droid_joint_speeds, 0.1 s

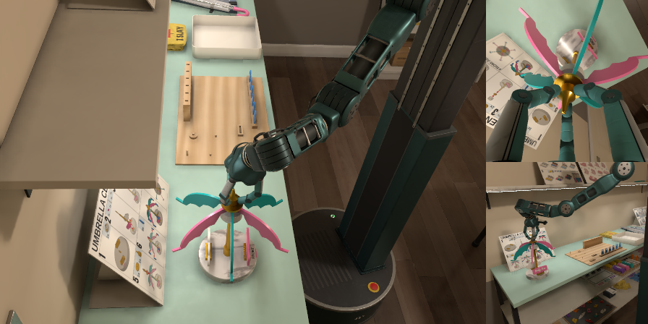R joints -32 54 50 -46 -113 -70, 601 216 281, 20 -5 -98, -1 100 -6, 24, tips 0 -20 153, 18 10 152, -17 10 153. Torso joints 833. Base. Camera 881 903 1183, -27 -63 -72, -94 32 7

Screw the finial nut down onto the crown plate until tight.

[0.04, -0.59, 1.24, -0.01, 0.69, -1.62, 0.83, 0.000, 0.000, 0.000, 0.000, 0.000, 0.000, 0.000, 0.000, 0.000, 0.000, 0.000, 0.000, 0.00]
